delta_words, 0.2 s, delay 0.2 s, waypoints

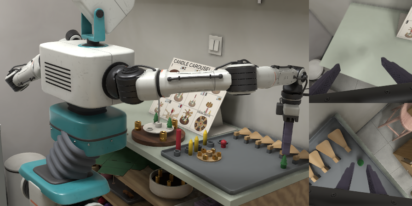R 464 539 1332, 0 100 0, -24 0 -97, 37. L -286 460 1931, 24 87 44, 88 0 -48, 128. Base. Camera 618, 1 28 96, 100 -2 0

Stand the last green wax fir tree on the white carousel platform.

R down 4 tipaway 0 L up 1 near 1 tipaway 0 B500500500
